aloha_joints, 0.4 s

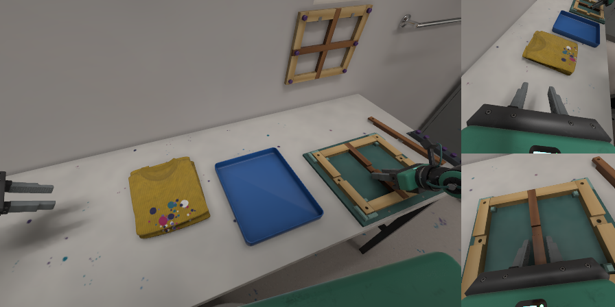R joints 71 108 -103 114 -98 15 0, 433 -595 29, 69 9 -72, 14 -99 0, 35. L joints 48 88 -56 117 123 -50 125, 487 346 143, 27 -68 -68, -93 -37 1, 43. Torso joints 580. Base. Camera 131 -18 572, 67 -15 -72, -22 -97 0
[0.837, 1.540, -0.978, 2.048, 2.143, -0.874, 2.183, 0.39, 1.246, 1.880, -1.799, 1.989, -1.718, 0.269, 0.006, 0.31, 0.580, 0.000, 0.000, 0.000]

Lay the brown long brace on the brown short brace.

[0.839, 1.538, -0.976, 2.049, 2.140, -0.877, 2.187, 0.39, 1.297, 1.894, -1.723, 1.947, -1.501, 0.382, -0.197, 0.34, 0.579, 0.000, 0.000, 0.000]
